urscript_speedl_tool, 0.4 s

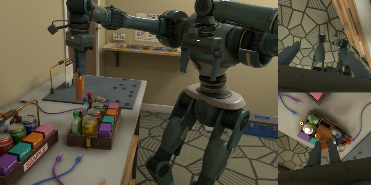R -188 234 821, -1 100 -1, -66 0 75, 17. L 207 212 789, 0 100 0, -66 0 75, 110. Base. Camera 1304, 2 35 94, 100 -6 0

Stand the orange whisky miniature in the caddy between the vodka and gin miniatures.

speedl(in_tool([-0.008, 0.004, 0.053, -0.01, -0.01, 0.01]), a=5) # right
rq_move(229) # right
speedl(in_tool([0.000, 0.000, 0.000, 0.00, 0.00, 0.00]), a=5) # left
rq_move(0) # left
set_base([0.001, 0.000, 0.000])
